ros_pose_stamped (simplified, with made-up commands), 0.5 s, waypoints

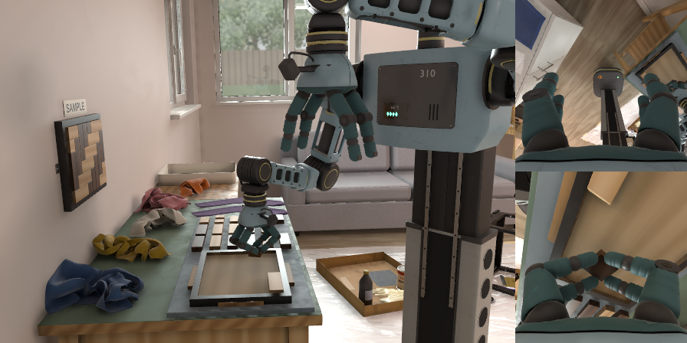R 370 -279 59, 0 -1 -100, 99 -16 0, 6, tips 19 -11 109, 19 11 109, -19 12 109, -19 -11 109. L 560 109 396, 0 0 -100, 0 -100 0, 112, tips 19 66 131, 19 -66 131, -19 -66 131, -19 66 131. Camera 1074 537 491, -65 -74 -20, -75 66 -2
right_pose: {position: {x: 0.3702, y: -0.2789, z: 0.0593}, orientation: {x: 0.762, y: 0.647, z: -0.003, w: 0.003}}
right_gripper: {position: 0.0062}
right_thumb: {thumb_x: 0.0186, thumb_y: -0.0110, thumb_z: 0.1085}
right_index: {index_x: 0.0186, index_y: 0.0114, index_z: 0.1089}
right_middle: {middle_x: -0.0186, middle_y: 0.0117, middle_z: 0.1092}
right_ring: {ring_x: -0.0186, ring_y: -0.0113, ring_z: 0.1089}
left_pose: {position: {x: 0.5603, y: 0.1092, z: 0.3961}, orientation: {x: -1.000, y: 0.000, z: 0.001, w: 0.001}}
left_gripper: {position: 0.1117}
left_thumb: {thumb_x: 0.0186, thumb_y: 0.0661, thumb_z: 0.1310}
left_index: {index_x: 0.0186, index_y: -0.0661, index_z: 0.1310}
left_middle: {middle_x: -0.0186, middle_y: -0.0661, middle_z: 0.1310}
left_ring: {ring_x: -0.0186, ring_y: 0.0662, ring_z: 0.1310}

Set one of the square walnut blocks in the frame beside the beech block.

right_pose: {position: {x: 0.3706, y: -0.2139, z: 0.0509}, orientation: {x: 0.674, y: 0.738, z: -0.001, w: 0.002}}
right_gripper: {position: 0.0000}
right_thumb: {thumb_x: 0.0186, thumb_y: -0.0050, thumb_z: 0.1046}
right_index: {index_x: 0.0186, index_y: 0.0015, index_z: 0.1018}
right_middle: {middle_x: -0.0186, middle_y: 0.0007, middle_z: 0.1011}
right_ring: {ring_x: -0.0186, ring_y: -0.0013, ring_z: 0.1009}
left_pose: {position: {x: 0.5602, y: 0.1100, z: 0.3961}, orientation: {x: -1.000, y: -0.001, z: 0.001, w: 0.000}}
